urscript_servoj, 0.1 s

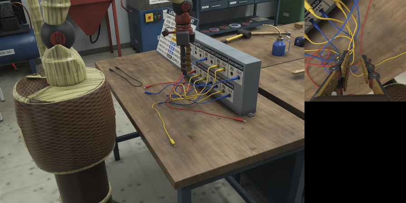R joints 7 8 34 100 0 35 29, 538 -63 199, 3 0 -100, -59 -81 -1, 26. Torso joints 353. Base. Camera -38 -1174 716, 30 83 -47, 92 -38 -7
servoj([0.1272, 0.1460, 0.5966, 1.7465, 0.0019, 0.6177, 0.5007])
rq_move(205)
set_torso([0.353])
set_base([0.000, 0.000, 0.0000])

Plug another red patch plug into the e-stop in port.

servoj([0.2395, 0.1924, 0.5875, 1.6981, -0.0175, 0.6381, 0.5782])
